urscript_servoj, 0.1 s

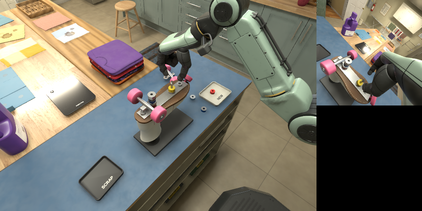R joints -10 15 117 4 -96 -6, 605 128 284, 0 0 -100, 95 30 0, 18, tips 19 30 149, 20 83 151, 8 52 89, -13 48 80. Torso joints 840. Camera 269 484 704, 49 -42 -76, -68 -74 -3
servoj([-0.1743, 0.2613, 2.0507, 0.0756, -1.6693, -0.0967])
rq_move(215)
set_thumb([0.019, 0.030, 0.149])
set_index([0.020, 0.083, 0.151])
set_middle([0.008, 0.052, 0.089])
set_ring([-0.013, 0.048, 0.080])
set_torso([0.840])

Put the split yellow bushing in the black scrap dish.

servoj([-0.1782, 0.2452, 2.0304, 0.0729, -1.6326, -0.0965])
set_index([0.020, 0.083, 0.150])
